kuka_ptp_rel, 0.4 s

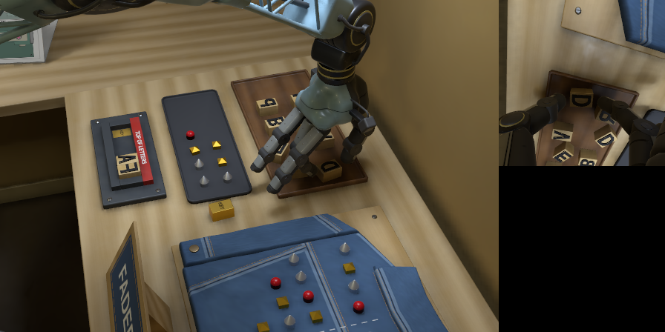R joints 8 61 44 85 -48 54 -159, 784 247 19, -1 0 -100, -87 -49 1, 49, tips 0 -37 176, 30 125 157, 0 35 178, -30 124 157. Torso joints 495. Camera 709 -760 873, -5 76 -65, 100 4 -2

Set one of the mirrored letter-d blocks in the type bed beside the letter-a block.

PTP_REL {A1 -0.23, A2 0.46, A3 -0.34, A4 -0.06, A5 -0.25, A6 -0.45, A7 0.18}
GRIP(48.7)
